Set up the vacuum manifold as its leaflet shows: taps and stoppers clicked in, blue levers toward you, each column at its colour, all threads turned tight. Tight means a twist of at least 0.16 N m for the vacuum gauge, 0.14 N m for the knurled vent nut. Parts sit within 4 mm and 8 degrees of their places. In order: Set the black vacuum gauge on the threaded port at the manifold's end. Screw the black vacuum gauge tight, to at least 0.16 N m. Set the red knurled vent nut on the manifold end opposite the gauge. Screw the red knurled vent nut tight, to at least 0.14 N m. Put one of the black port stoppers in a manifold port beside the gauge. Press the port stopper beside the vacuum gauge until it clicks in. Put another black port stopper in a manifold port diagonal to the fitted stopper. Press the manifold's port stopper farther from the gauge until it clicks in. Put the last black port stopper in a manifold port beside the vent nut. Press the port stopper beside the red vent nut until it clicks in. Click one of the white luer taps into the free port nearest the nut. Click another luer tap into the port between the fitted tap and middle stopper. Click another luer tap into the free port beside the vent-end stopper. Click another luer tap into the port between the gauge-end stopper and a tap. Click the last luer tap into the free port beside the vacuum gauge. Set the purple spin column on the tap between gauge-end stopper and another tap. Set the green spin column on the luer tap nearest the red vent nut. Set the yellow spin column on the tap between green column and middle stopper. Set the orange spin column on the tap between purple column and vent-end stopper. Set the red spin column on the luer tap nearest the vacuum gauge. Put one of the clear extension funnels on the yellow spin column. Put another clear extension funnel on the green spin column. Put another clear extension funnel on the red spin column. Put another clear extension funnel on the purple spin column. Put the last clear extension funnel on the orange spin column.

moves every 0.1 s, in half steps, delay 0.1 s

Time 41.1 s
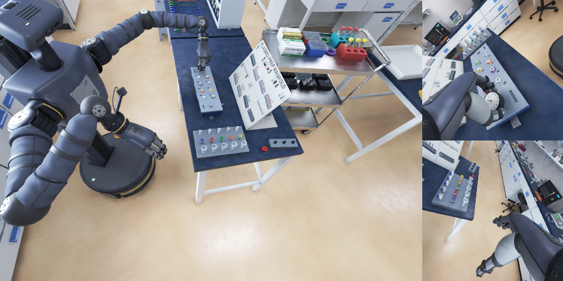C559 R459657335500600500598500481096t515488623i521606624m504606625r487607622l472604602e395639276 L503693499500600499483500599038t521481624i524429625m505427625r490457556l478458551e425648526

L506500501502504499500
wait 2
L506498501t490481496i499507499m501510498
Lt496495499i500502499m500503499
Lt500501500i500499500m500499500
L504496499t499502500i500498500m500498500
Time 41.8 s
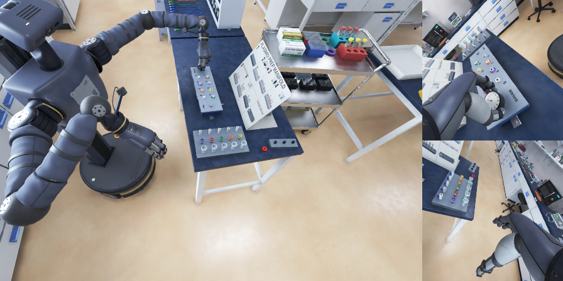C559 R459656335500600500598500481096t515488623i521606624m504606625r487607622l472604602e395639276 L504693499500600500484500599040t522481624i524428625m505426625r490457556l478458551e426648526

L503488500t499503500i500497500m500497500
L501476502t498503500i500496500m500495500
L500458500t496508500i500491501m500492500r500501502l500501501
L500446500t495507500m501494500r500502506l500502503
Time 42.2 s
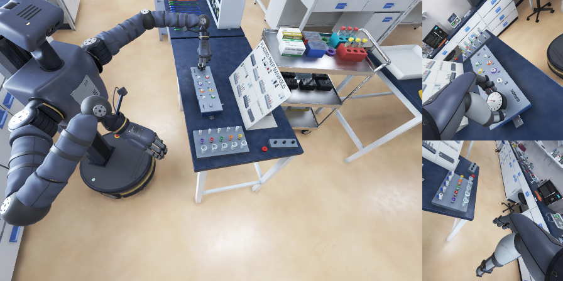C559 R460657335500600500598500481096t515488623i521606624m504606625r487607622l472604602e395639276 L504690499500600500485500599048t521486625i524423625m505421626r490457556l478458551e427646525

L500456500t495504500i499495500m501496500r500501505l500502505
L500476500t497500500r500501503l501501503
L500492500r500502503l501502503
Lt499499500i500499500r500502503l501502503
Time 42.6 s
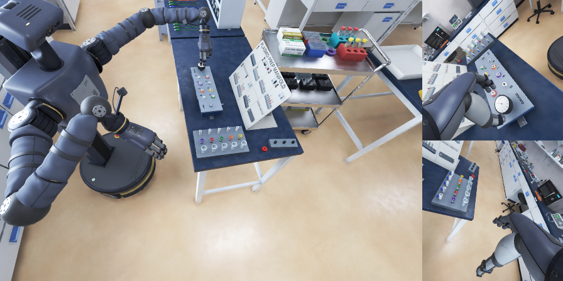C559 R459657335500600500598500481096t515488623i521606624m504606625r487607622l472604602e395639276 L504682499501600500485500599059t516491625i524417625m506416625r490459561l478460555e427645524

Lr500501503
hold
Lr500499502l500499501
B501500494
